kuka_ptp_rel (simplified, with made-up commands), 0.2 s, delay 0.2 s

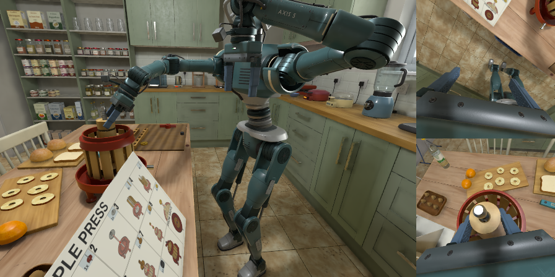R joints 92 9 -100 63 -118 57 -121, 685 -12 277, 64 8 -77, 12 -99 0, 57. L joints 126 73 -97 122 114 -107 52, 329 306 420, 0 0 -100, 0 -100 0, 110. Torso joints 465. Base. Camera 669 789 490, -42 -83 -35, -90 45 2

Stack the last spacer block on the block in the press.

R: PTP_REL {A1 -0.04, A2 -0.03, A3 -0.03, A4 -0.01, A5 -0.04, A6 -0.02, A7 0.05}
R: GRIP(47.4)
